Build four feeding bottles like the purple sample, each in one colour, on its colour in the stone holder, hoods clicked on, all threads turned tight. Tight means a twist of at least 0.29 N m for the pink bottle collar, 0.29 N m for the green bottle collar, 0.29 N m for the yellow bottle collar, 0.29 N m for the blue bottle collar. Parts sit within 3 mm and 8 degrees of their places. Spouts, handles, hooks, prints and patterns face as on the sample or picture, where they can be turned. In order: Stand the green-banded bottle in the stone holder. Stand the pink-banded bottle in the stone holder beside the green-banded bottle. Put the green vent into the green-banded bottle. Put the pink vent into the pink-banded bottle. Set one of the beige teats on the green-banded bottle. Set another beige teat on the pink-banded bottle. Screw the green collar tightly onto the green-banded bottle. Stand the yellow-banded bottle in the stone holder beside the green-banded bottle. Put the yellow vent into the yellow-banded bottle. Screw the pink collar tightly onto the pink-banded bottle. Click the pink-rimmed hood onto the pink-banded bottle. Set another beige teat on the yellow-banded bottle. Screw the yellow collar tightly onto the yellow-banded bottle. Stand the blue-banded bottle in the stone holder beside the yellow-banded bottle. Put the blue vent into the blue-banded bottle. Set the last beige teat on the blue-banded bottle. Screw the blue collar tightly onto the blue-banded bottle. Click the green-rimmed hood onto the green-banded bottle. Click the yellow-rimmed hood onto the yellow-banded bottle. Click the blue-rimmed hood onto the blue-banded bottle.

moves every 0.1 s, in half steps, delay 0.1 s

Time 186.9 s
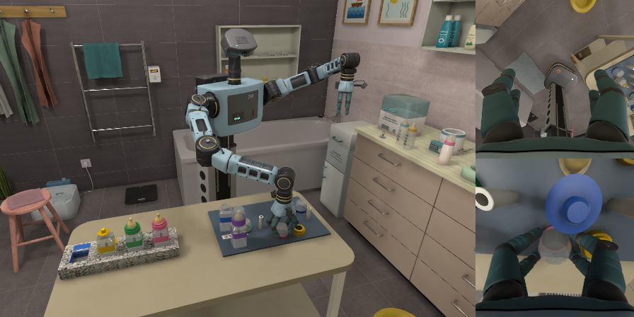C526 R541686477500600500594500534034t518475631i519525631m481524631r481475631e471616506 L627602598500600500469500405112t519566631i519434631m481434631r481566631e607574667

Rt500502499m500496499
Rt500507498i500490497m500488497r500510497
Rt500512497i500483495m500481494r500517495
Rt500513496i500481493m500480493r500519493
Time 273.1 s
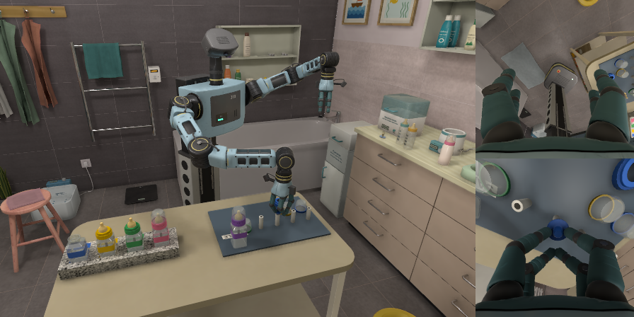C526 R541671488500600500570500572017t519488631i519521631m481507630r481495631e466615501 L606601606500600500478500402112t519566631i519434631m481434631r481566631e580574673

R499472503r500511494
R501450502
R499426503
R499400503
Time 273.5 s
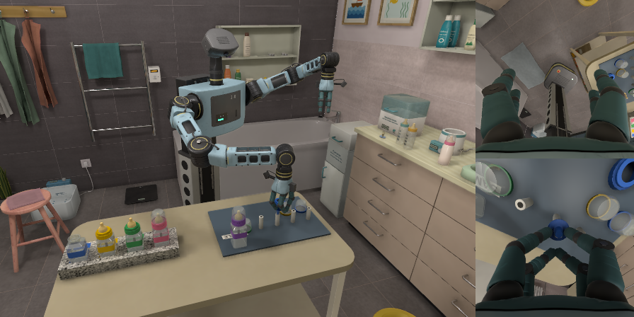C526 R541667488500600500570500572016t519489631i519522631m481507630r481495630e466614501 L606602606500600500478500402112t519566631i519434631m481434631r481566631e580574673

R481378497
R455364486
R416370475e434444461
R376392463e396440455
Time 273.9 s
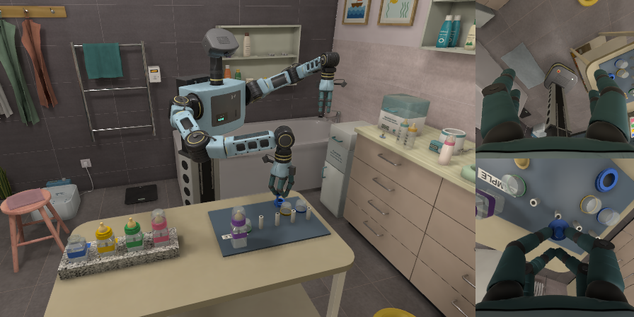C526 R539648487501600499570500571016t519490631i519522631m481507630r481495630e464608498 L607602606500600500478500402112t519566631i519434631m481434631r481566631e580574673

R347422456e361448459
R328450451e347462471
R320470450
R318480449
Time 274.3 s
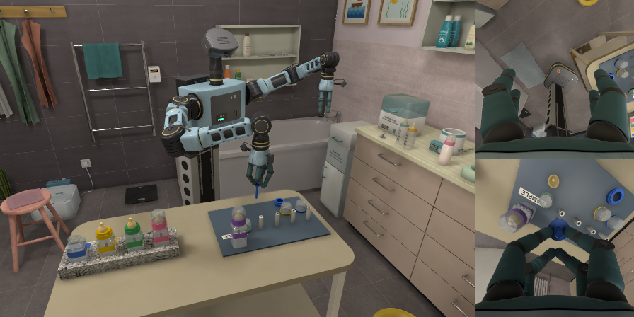C526 R516636480501600499570500571016t519490631i519522631m481507630r481495630e445600492 L606602606500600500478500402112t519566631i519434631m481434631r481566631e580574673

R318484449
R318484449
R318486449
R318484449
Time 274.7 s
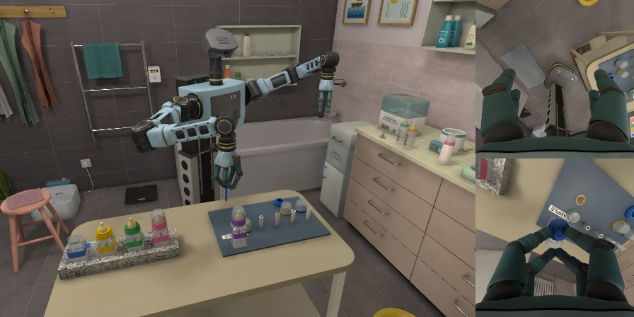C526 R488633472501600499570500572016t519490631i519522631m481507630r481495630e419597494 L606601606500600500478500402112t519566631i519434631m481434631r481566631e580574673

R319486450
R318484449
R319484450
R320484450
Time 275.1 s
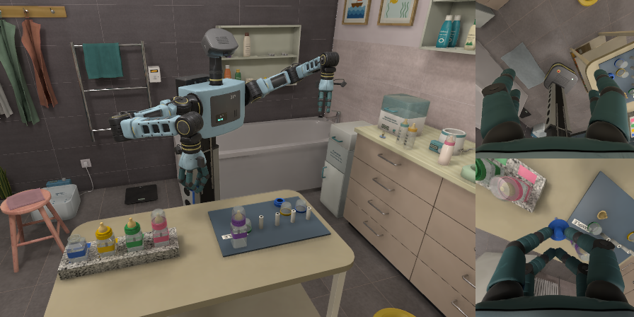C526 R460631464501600500570499572016t519490631i519522631m481507630r481495630e398591503 L606601606500600500478500402112t519566631i519434631m481434631r481566631e580574673

R320484450
R320484448
R318484449
R318484449
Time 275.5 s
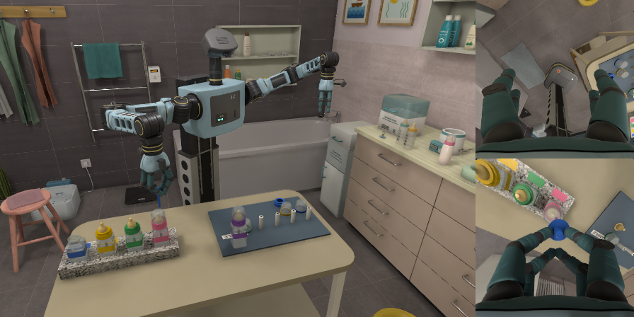C526 R432629456501600500570499572016t519490631i519522631m481507630r481495630e386585515 L606601606500600500478500402112t519566631i519434631m481434631r481566631e580574672

R319484450e480494526
R320484450
R320488450
R320498450
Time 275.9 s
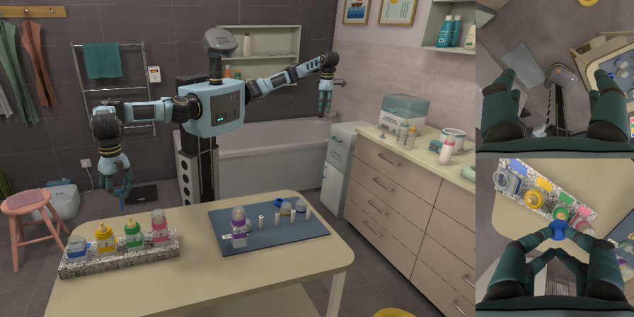C526 R404626447501600500570499572016t519490631i519522631m481507630r481495630e382583520 L606601606500600500478500402112t519566631i519434631m481434631r481566631e580573672

R329518455
R346544459
R378566469
R415580479
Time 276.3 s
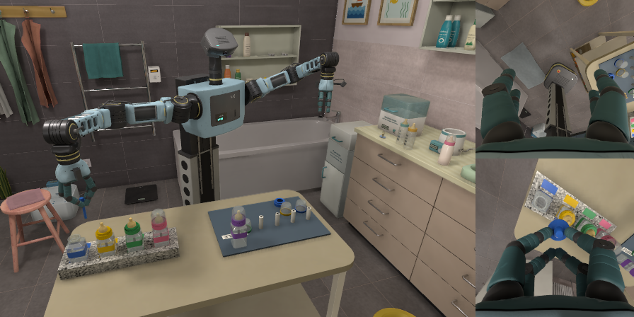C526 R378629440502600500570498572016t519490631i519522631m481507630r481495630e385584516 L606601606500600500478500402112t519566631i519434631m481434631r481566631e580573672

R447578488
R472564495
R487542499
R494522502
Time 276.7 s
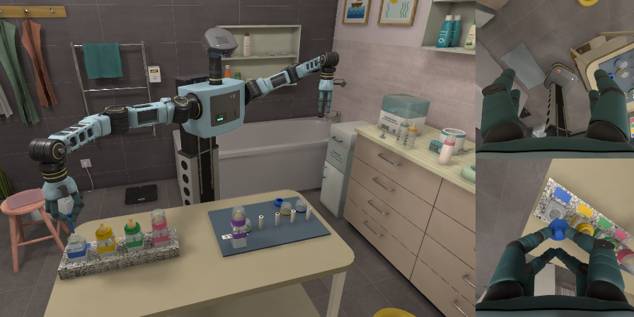C526 R369641438501600500570499571016t519490631i519522631m481507630r481495630e388587512 L606601606500600500478500402112t519566631i519434631m481434631r481566631e580573672

hold
R499502503
hold
hold
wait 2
